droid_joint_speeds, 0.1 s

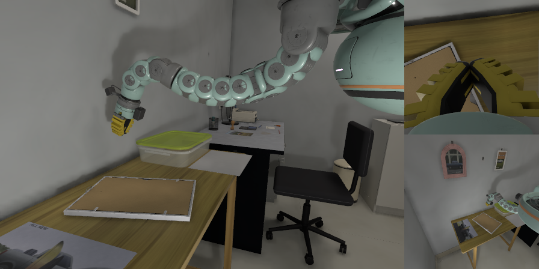R joints 21 21 -22 12 -29 -32 5, 788 34 173, 41 -10 -91, 2 -99 12, 0. Torso joints 567. Camera 284 684 327, 31 -93 -20, -95 -32 3

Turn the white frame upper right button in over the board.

[0.01, 0.00, -0.01, 0.00, -0.01, -0.01, 0.00, 1.00, -0.044]
